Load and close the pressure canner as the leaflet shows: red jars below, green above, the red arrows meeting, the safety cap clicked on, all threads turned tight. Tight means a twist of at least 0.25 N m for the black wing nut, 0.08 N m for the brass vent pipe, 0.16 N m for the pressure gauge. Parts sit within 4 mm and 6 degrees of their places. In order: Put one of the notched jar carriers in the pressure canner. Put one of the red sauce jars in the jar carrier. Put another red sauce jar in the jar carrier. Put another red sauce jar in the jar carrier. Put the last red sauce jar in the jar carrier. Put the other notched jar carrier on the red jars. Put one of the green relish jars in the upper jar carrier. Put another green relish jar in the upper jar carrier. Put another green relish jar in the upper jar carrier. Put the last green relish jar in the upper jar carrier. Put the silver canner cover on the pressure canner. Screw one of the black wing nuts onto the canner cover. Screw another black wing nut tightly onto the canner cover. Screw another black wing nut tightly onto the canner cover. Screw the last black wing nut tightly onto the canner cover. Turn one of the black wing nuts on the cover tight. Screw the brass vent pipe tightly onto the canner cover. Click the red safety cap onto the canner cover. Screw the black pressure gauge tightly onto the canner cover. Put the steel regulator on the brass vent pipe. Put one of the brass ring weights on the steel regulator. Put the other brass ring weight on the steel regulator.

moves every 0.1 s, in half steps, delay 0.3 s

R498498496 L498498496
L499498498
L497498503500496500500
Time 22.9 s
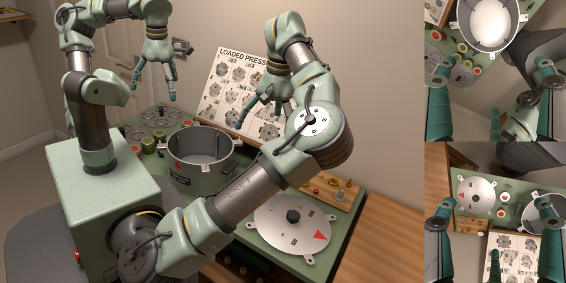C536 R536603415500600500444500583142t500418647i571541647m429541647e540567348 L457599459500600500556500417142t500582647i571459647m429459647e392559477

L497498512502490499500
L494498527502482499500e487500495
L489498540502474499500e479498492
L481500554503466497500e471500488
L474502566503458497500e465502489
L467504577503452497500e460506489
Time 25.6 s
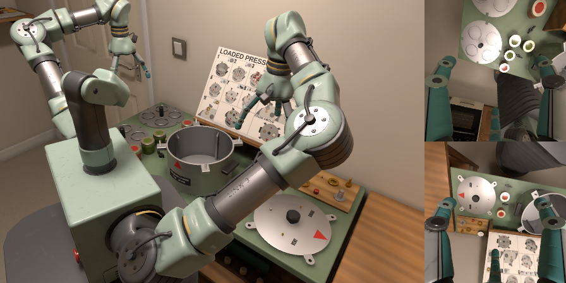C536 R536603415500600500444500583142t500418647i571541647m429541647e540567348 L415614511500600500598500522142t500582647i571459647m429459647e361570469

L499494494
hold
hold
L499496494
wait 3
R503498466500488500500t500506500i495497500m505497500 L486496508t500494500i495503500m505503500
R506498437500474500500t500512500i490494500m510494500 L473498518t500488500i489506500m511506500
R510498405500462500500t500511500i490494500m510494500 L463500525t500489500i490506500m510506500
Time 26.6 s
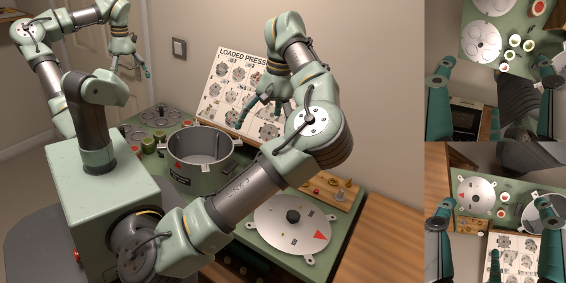C536 R536603415500600500444500583142t500418647i571541647m429541647e540567348 L415613511500600500598500522142t500582647i571459647m429459647e361570469

R510496389500456500500t500509499i491495499m509495499 L461502525t500491500i491505500m509505500
R511498382500452500500t500506500i491495500m509495500 L461516525502498499500t500494500i490506500m509506500
R511498382500452500500t500505500i490495500m510495500 L463532526t500495500i490506500m510506500
R510498385500452500500t500506500i490494500m510494500 L465546526t500495500i491505500m509505500
R510498385500452500500t500507500i490494500m510494500 L469552524t500493500i490506500m510505500
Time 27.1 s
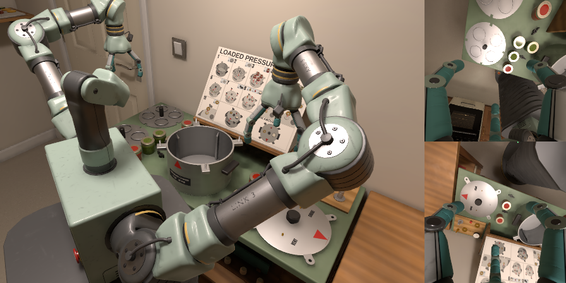C536 R537603400500600500428500569117t500433647i557533647m443533647e543567336 L410614515500600500598500522118t500568647i558467647m442467647e360570468

R510500385500452500500t500508500i490494500m510494500 L477558516t500492500i490506500m510505500
R511502382498452501500t500508500i490494500m510494500 L485566511t500492500i490506500m510506500
R511506382498452501500t500508500i490494500m510494500 L489570505t500492500i490506500m510506500
R512510384498452501500t500508500i496497500m504497500 L491572504t500491500i490506500m510506500
R512516386500452500500t500508500i495497500m505497500 L491570504500498500500t500492500i489506500m511506500e482552519
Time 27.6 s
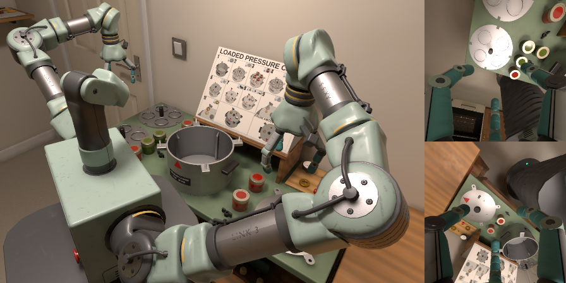C536 R540603376500600501408500539087t500443647i542524647m458524647e544569312 L403624521500600500597500523087t500557647i542476647m457475647e356577470

R511520387500450500500t500511500 L491570504t500489500i489506500m511506500
R511524387500450500500t500503500i494497499m506497499 L491572504t500488500i495503500m505503500
R510528389500452500500t500513497i481490494m519489494 L491572504t500488500i496502500m505503500
R508532401500458500500t500502500i499499500m501499500 L491572504t500488500
R507536419499466498500t500511498i492495498m508496498 L491570504t500492498i488507496m512507496
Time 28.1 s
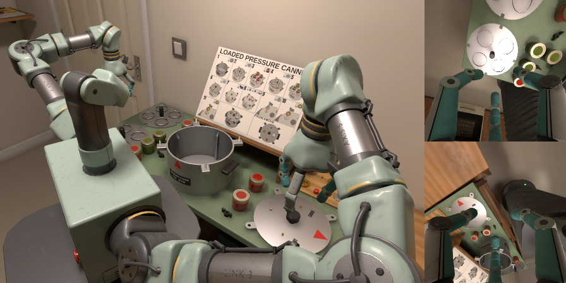C536 R542606352500600501400500505064t500457647i534519647m466519647e540575289 L401640522500600500597500524054t500542647i527484647m473484647e351587473

R504526448497478499500t500499501i509505502m491506502 L493572503t500497500i499501500m501501500
R502514473 L493572505t500498500
R499502492498496501500t500496501 L493572505500498500500
L494572502
L496566500m499499500
